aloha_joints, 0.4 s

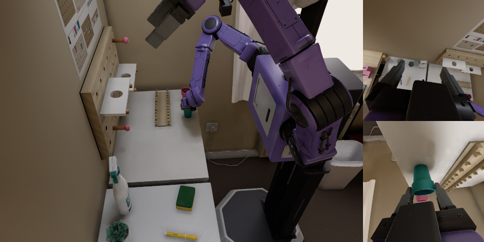R joints 117 53 27 128 -91 -102 11, 373 -380 811, 11 -63 -77, 98 18 0, 57. L joints 159 27 75 63 -29 -119 75, 491 185 1484, 71 0 -71, 0 -100 0, 94. Torso joints 726. Base. Camera 465 750 1723, -4 -74 -67, -100 6 -2
[2.774, 0.464, 1.316, 1.095, -0.507, -2.081, 1.308, 1.00, 2.035, 0.932, 0.463, 2.242, -1.582, -1.788, 0.193, 0.61, 0.726, 0.000, 0.000, 0.000]

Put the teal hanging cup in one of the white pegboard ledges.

[2.776, 0.465, 1.316, 1.096, -0.507, -2.082, 1.309, 1.00, 2.105, 0.960, 0.450, 2.273, -1.555, -1.814, 0.157, 0.50, 0.726, 0.000, 0.000, 0.000]
